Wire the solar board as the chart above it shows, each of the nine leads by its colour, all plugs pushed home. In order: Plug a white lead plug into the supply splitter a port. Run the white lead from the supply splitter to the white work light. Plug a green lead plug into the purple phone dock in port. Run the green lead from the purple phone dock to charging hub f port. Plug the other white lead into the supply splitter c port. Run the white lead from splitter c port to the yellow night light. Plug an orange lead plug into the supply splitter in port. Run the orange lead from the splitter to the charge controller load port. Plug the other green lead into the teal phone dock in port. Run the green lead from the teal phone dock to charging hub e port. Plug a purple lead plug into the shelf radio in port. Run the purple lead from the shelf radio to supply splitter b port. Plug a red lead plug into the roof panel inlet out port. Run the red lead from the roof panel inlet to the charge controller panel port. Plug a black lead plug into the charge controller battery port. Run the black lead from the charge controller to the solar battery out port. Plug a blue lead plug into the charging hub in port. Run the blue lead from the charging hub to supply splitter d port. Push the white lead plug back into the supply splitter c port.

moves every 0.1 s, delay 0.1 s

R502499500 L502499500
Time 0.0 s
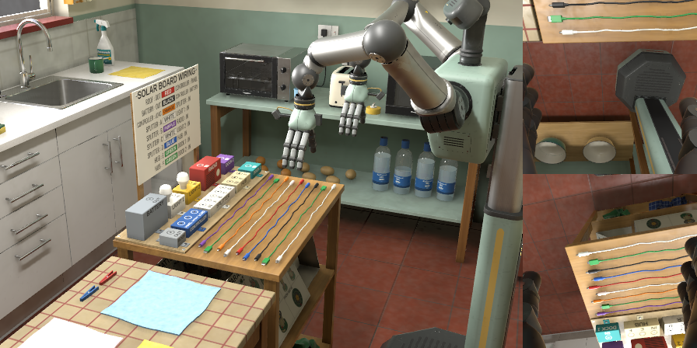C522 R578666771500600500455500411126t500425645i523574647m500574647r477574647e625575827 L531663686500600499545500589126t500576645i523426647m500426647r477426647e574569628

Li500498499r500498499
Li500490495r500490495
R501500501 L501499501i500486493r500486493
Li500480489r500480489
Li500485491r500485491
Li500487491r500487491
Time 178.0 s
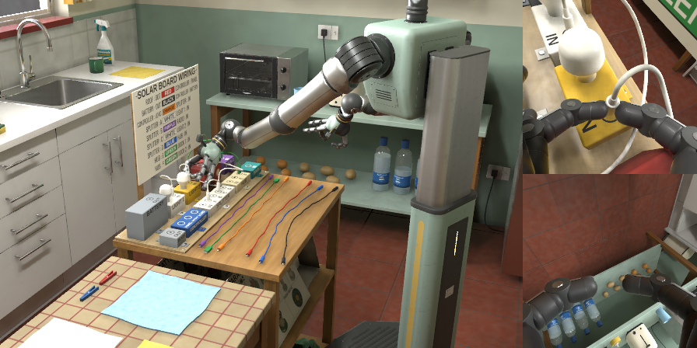C522 R563705836472582550417453530020t500480629i523600631m500518631r477603629e664667834 L434717776438559447435499576005t500514630i523422644m500491632r477422645e518654745

hold
hold
L501501499t500485490i500501501m500524483r500501500
L501499499t500486491m500522484r500500501
L501498499t500489493i500494497m500516489r500494497
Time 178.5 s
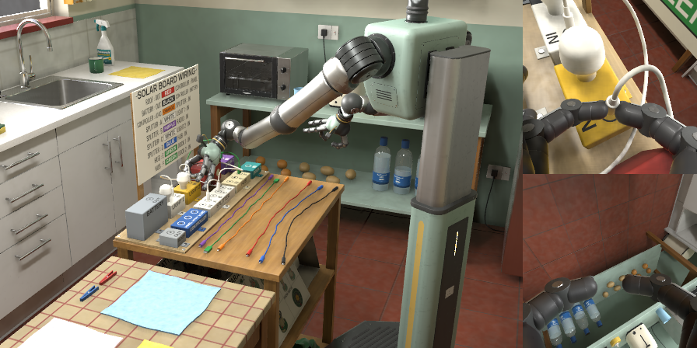C522 R563706836472582550417453530020t500480629i523600631m500518631r477603629e664667834 L434717776438559447434499575005t500514630i523422645m500491632r477422645e518654745

Lt500497497i500484491m500504495r500486492
Lt500503499i500483490m500495498r500481488
L502499499i500486491m500494499r500484489
Lt500504500i500488491m500493500r500489492
Lt500504500m500496501r500493494
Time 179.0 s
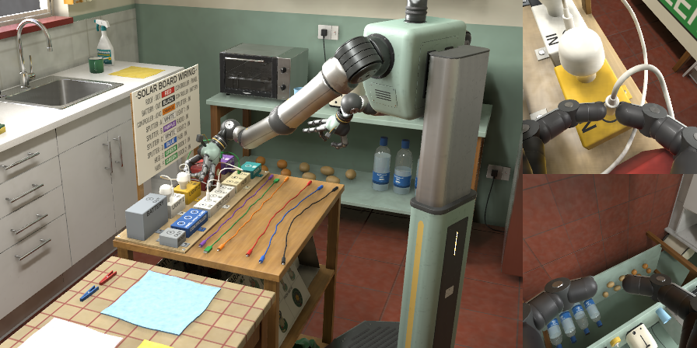C522 R563706836472582550417453530020t500480629i523600631m500518631r477603629e664667834 L434717776438559447435499576009t500514629i523406636m500488630r477405635e518654744

Lm500499500r500496497
L501498500r500497498
L501495500500500500500i500499499
L500492499502500499500
L498493497
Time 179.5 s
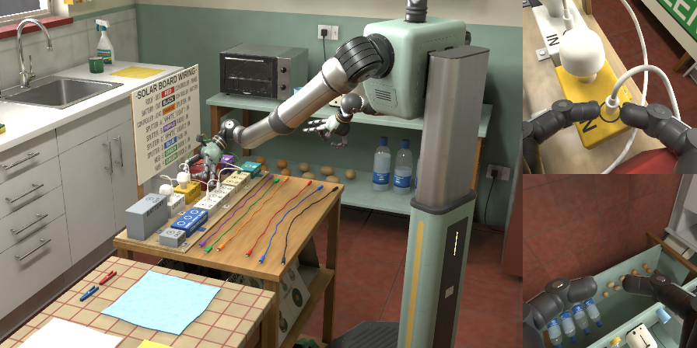C522 R563706836472582550417453530020t500480629i523600631m500518631r477603629e664667834 L434717776439559447435500576015t500517629i523398630m500485630r477397629e518654744

L497495495501499500500t500499500
hold
L500498498500500500500
hold
hold
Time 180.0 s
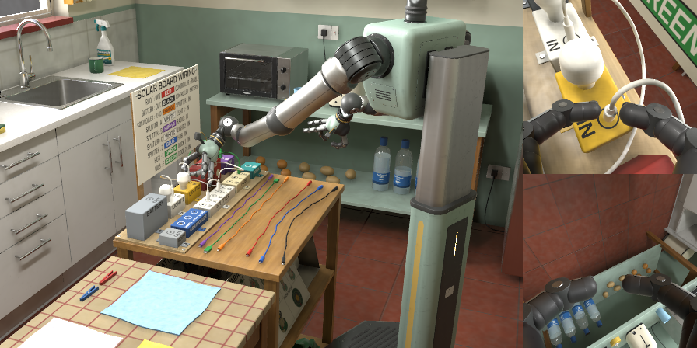C522 R563706836473582550417453530020t500480629i523600631m500518631r477603629e664667834 L433715775439560448434499575015t500517629i523398629m500485630r477397629e516654742

hold
Lt500499500m500502500
Lt500495500m500505500
hold
Lm500505500
Lt500496500m500505500
Lt500499500m500502500
Lt500498498i500502501m500505497r500501501
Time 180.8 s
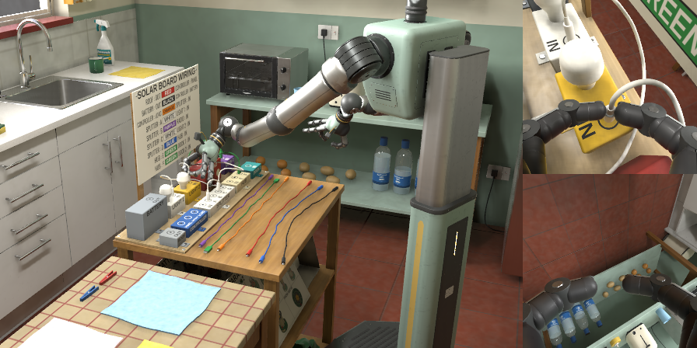C522 R563706836472582550417453530020t500480629i523600631m500518631r477603629e664667834 L433715775439560448434499575006t500513629i523398629m500489631r477397629e516654742

Lt500495496i500506505m500511493r500504503
L500499498t500492494i500506505m500515490r500507506
L500500498i500506505
L500501498t500490494i500506505m500516490r500506505
L501503499i500507505r500506505
